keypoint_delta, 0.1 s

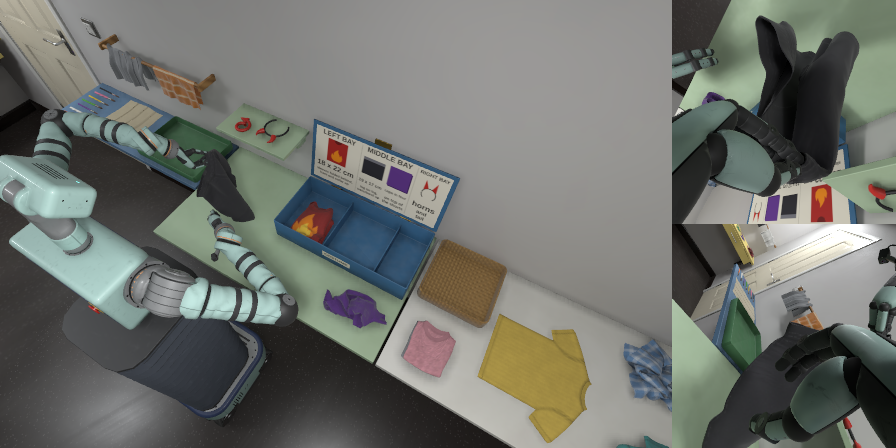R -412 1108 745, -3 84 54, -65 -43 63, 44, tips 12 11 104, 18 68 105, 3 67 105. L -457 944 931, 64 28 71, -25 -81 54, 0, tips 12 -38 102, 18 -45 106, 4 -44 105. Base. Camera 1385, 0 83 56, 100 -1 0

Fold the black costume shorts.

R473498501531492506520496511t500500500i500500500m500500500 L500500500500500500500500500t505476486i497522488m500509495 B500500500
